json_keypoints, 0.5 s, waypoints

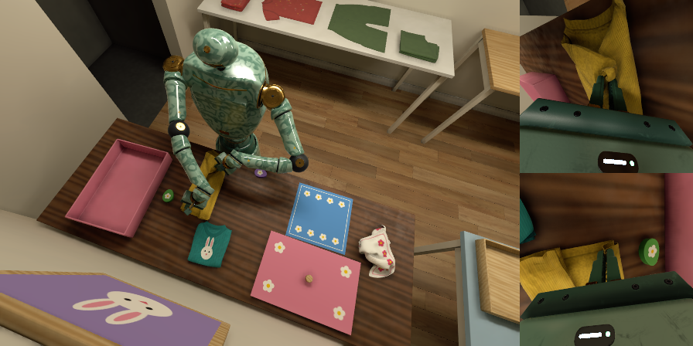R 609 -11 29, 27 -46 -84, 6 -87 50, 4. L 356 43 36, -1 -57 -82, 38 76 -53, 10. Base. Camera 809 386 1124, -41 -10 -90, -32 95 5
{"right": {"points": [577.3, 44.9, 130.6, 608.6, -0.4, 23.3, 610.1, -21.4, 35.3]}, "left": {"points": [357.3, 110.9, 134.6, 361.9, 54.6, 27.6, 350.3, 31.5, 43.6]}, "base": [0.0, 0.0, 0.000]}

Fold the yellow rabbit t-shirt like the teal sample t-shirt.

{"right": {"points": [577.9, 45.0, 130.0, 608.9, 1.8, 21.4, 610.7, -23.4, 35.9]}, "left": {"points": [357.3, 111.0, 134.6, 361.9, 54.6, 27.7, 350.2, 31.6, 43.6]}, "base": [0.0, -0.1, 0.000]}
